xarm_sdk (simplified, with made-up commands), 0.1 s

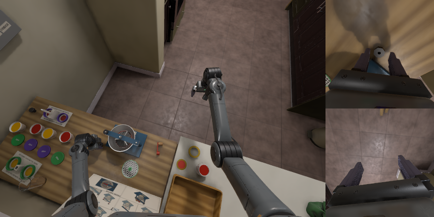R 609 -220 270, 0 0 -100, 0 100 0, 94. L 301 463 34, 0 0 -100, 94 35 0, 50. Base. Camera 216 2 1013, 36 2 -93, 4 -100 0
right.set_servo_cartesian([608.5, -220.1, 270.0, 180.0, 0.0, 180.0])
right.set_gripper_position(850)
left.set_servo_cartesian([301.5, 462.8, 34.5, -179.9, -0.1, 110.5])
left.set_gripper_position(453)
base.move(0.0, 0.0, 0.0)

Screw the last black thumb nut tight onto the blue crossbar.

right.set_servo_cartesian([608.3, -220.1, 270.0, 180.0, 0.0, 180.0])
left.set_servo_cartesian([301.5, 462.8, 18.5, -180.0, -0.3, 110.5])
left.set_gripper_position(208)
